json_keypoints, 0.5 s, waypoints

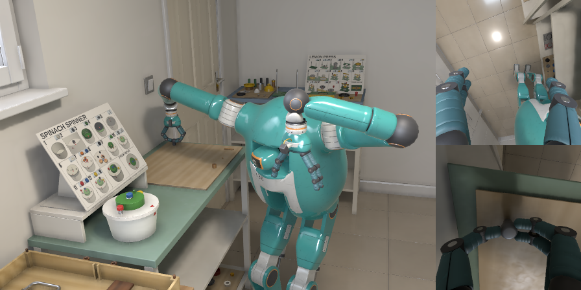R -72 -752 28, -2 -1 -100, -51 86 0, 18, tips 0 -19 128, 12 16 130, -12 16 130. L 390 260 234, 0 0 -100, 0 -100 0, 126, tips 0 75 145, 12 -74 147, -12 -74 147. Base. Camera 1445 889 775, -71 -62 -33, -65 76 -5
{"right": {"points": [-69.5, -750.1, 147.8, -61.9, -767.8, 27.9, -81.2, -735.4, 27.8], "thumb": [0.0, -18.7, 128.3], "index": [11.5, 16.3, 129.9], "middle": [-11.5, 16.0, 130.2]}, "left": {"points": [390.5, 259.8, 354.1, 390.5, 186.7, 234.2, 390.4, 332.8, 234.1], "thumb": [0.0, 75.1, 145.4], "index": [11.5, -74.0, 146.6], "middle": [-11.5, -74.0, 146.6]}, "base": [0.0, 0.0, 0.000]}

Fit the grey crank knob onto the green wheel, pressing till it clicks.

{"right": {"points": [-49.7, -730.2, 168.5, -45.8, -741.6, 48.6, -57.6, -721.9, 48.5], "thumb": [0.0, -13.8, 126.4], "index": [11.5, 10.2, 128.0], "middle": [-11.5, 9.9, 128.3]}, "left": {"points": [390.4, 259.8, 354.1, 390.4, 186.7, 234.2, 390.3, 332.8, 234.1]}, "base": [0.1, 0.2, 0.000]}
